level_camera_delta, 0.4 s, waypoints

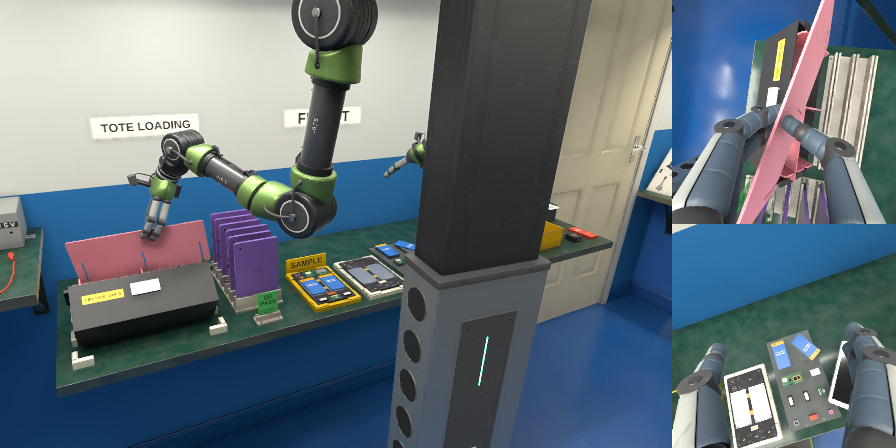R 252 424 1519, -20 76 62, 97 5 25, 126, tips 0 -75 146, 12 74 147, -12 74 147. L -442 466 1071, -28 90 -34, -52 16 84, 0, tips 0 5 143, 12 -7 147, -12 -9 147. Base. Camera 1542, 1 37 93, 100 -3 0

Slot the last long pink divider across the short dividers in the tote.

R500500500 L496498506500500500500t500478488i500527483m500527484 B500500500
